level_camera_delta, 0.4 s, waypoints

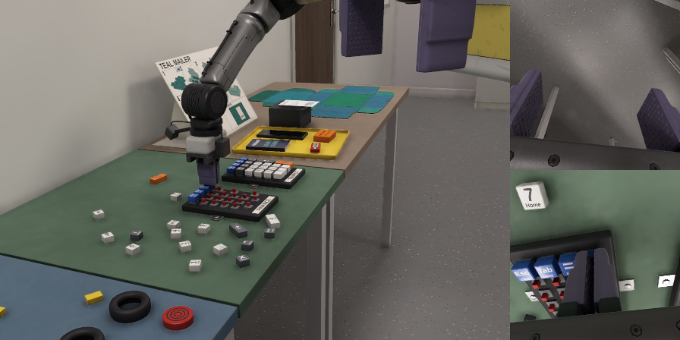R -115 404 1101, 0 100 0, 39 1 92, 4. L 114 54 442, 0 100 0, -38 0 92, 94. Camera 1207, -1 33 94, 100 4 0

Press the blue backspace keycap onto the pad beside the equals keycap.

R510484484501498500522 L502499499500500500500
